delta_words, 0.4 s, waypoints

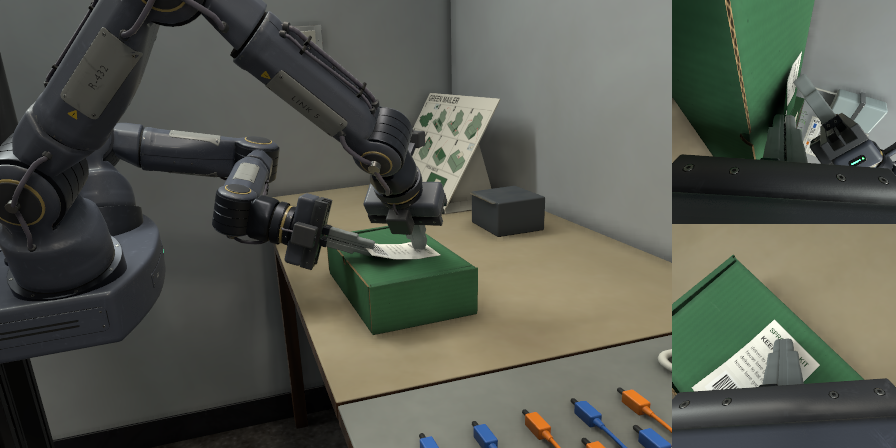R 112 282 801, 27 81 53, 90 -2 -43, 0. L 26 280 784, 94 29 -19, 31 -95 8, 0. Base. Camera 1173, -2 29 96, 100 8 0

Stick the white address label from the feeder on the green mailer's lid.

R down 5 tipaway 0 L right 0 tipaway 0 open 16
